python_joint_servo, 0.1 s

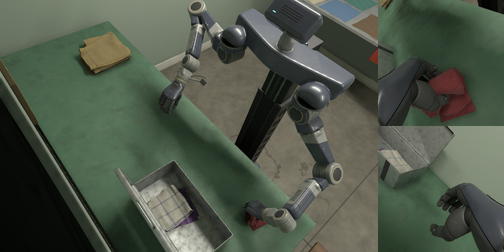R joints 96 91 -114 135 32 -29 55, 387 -242 1013, 24 9 -97, 93 26 26, 39, tips 15 20 124, 21 74 125, 4 74 126, -13 74 122, -27 77 109. L joints 85 49 -88 79 81 -92 -105, 350 355 826, 1 7 -100, 15 99 7, 19, tips 16 -31 124, 21 -64 125, 4 -67 125, -13 -61 121, -27 -63 109. Torso joints 635. Base. Camera 934 405 2041, -43 -41 -80, -77 63 10
right.servo_j([1.681, 1.595, -1.997, 2.349, 0.553, -0.503, 0.953])
right.gripper.move(0.039)
right.move_thumb(0.015, 0.020, 0.124)
right.move_index(0.021, 0.074, 0.125)
right.move_middle(0.004, 0.074, 0.126)
right.move_ring(-0.013, 0.074, 0.122)
right.move_little(-0.027, 0.077, 0.109)
left.servo_j([1.490, 0.857, -1.535, 1.371, 1.421, -1.613, -1.831])
left.gripper.move(0.019)
left.move_thumb(0.016, -0.031, 0.124)
left.move_index(0.021, -0.064, 0.125)
left.move_middle(0.004, -0.067, 0.125)
left.move_ring(-0.013, -0.061, 0.121)
left.move_little(-0.027, -0.063, 0.109)
torso.move(0.635)
base.move(0.000, 0.000, 0.000)

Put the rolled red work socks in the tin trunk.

right.move_middle(0.004, 0.073, 0.126)
right.move_little(-0.027, 0.076, 0.109)
left.servo_j([1.491, 0.857, -1.536, 1.371, 1.420, -1.612, -1.831])
left.gripper.move(0.020)
left.move_thumb(0.015, -0.031, 0.124)
left.move_index(0.021, -0.063, 0.125)
left.move_middle(0.004, -0.067, 0.126)
left.move_ring(-0.012, -0.061, 0.122)
left.move_little(-0.027, -0.062, 0.109)
